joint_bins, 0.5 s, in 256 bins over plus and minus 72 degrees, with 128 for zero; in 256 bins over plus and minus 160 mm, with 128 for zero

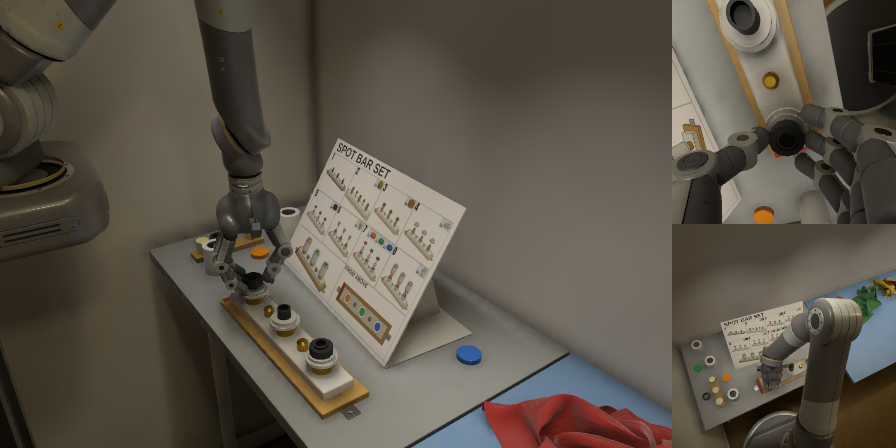R joints 30 38 28 139 -74 21 -108, 398 -17 90, 0 0 -100, -96 28 0, 35, tips 0 -27 176, 30 25 178, 0 32 178, -30 24 178. Torso joints 869. Camera 76 -922 664, 43 78 -45, 87 -49 -2

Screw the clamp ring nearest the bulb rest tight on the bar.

118 125 118 128 141 120 190 27 128 145 121 128 119 125 128 117 125 128 119 125 128
